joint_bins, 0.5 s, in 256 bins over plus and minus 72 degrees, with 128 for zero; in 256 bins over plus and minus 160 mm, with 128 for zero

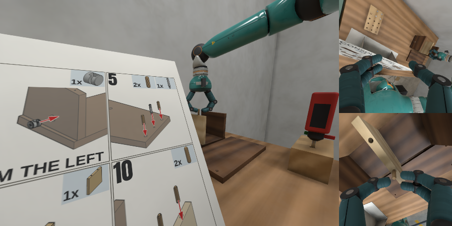R joints 136 92 -120 94 -69 78 -37, 490 -423 149, -4 1 -100, -52 -85 2, 17, tips 0 -17 129, 12 17 130, -12 17 130. L joints 138 86 -64 115 -51 86 4, 384 132 414, 20 -43 -88, 34 -81 47, 54, tips 0 36 145, 12 -35 147, -12 -35 147. Torso joints 405. Base. Camera 175 -52 213, 82 -56 -14, -57 -83 0

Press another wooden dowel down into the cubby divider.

131 133 130 128 124 131 126 34 128 128 128 128 128 128 128 128 128 128 128 128 128 128 128 128 109 128 128 128 128 128 128 128 128 128 128 128 128 128
